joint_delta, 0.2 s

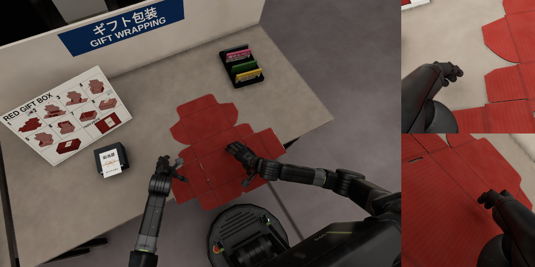R joints 20 23 -54 107 2 -71 48, 403 -52 802, 3 1 -100, 98 21 4, 96, tips 15 -37 106, 21 129 107, 4 130 108, -13 130 104, -31 125 83. L joints 36 47 -52 94 50 -55 62, 493 216 843, -12 -46 -88, -94 -22 25, 96, tips 15 26 115, 21 -119 117, 4 -119 118, -12 -118 114, -28 -115 94. Torso joints 368. Base. Camera 233 237 1818, 34 -18 -92, -44 -90 1

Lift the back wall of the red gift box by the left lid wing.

R499470482475474515499500t500501501i500500499m500500500l500500501 L509485532441598504496500t500497501i500506503m500505503r500503503l500504503 B500500500
